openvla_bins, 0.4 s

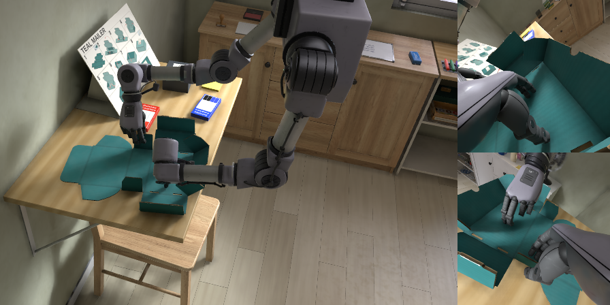R -302 -56 1692, 9 61 79, -6 80 -60, 23, tips 15 27 125, 22 66 125, 5 66 125, -11 40 66, -27 37 60. L -203 72 1622, -18 74 65, -2 66 -75, 80, tips 14 1 125, 25 -96 125, 5 -93 125, -11 -41 64, -27 -38 58. Base. Camera 2133, 10 -75 -66

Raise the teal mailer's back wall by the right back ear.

128 128 127 128 128 128 36 129 133 127 128 126 127 128 125 127 128 128 127 128 128 127 128 128 128 128 128 128 207 128 128 128 128 128 128 128 128 128 128 128 128 128 128 128 128 128 128
